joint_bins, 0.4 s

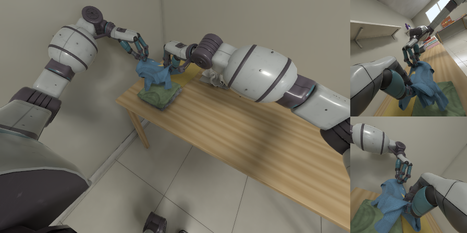R joints 101 15 -82 97 49 -36 29, 708 313 1007, 20 39 -90, 40 80 44, 1, tips 20 43 154, 34 63 155, 7 66 156. L joints 59 55 -8 78 114 -88 -67, 712 471 1005, 13 -42 -90, -28 85 -44, 0, tips 20 -46 154, 29 -66 156, 6 -66 156. Torso joints 443. Base. Head 26 54. Camera 199 32 1388, 52 25 -81, 44 -90 0

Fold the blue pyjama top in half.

128 128 128 128 128 128 128 0 128 128 128 128 128 128 128 128 128 125 107 157 128 102 107 135 0 128 128 128 128 128 128 128 128 128 129 128 128 128 128 128
